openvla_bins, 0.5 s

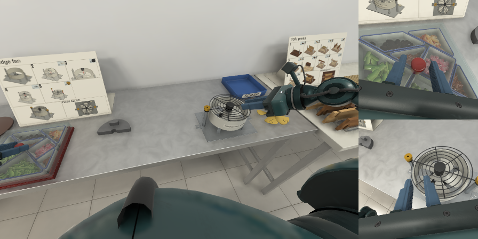R 240 -53 488, -59 4 81, 67 -53 52, 21. L -596 100 513, 19 -17 97, 97 17 -16, 44. Base. Camera 510, 0 -69 -72

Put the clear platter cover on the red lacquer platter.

128 128 128 128 128 128 49 143 112 105 127 131 130 101 128 128 128
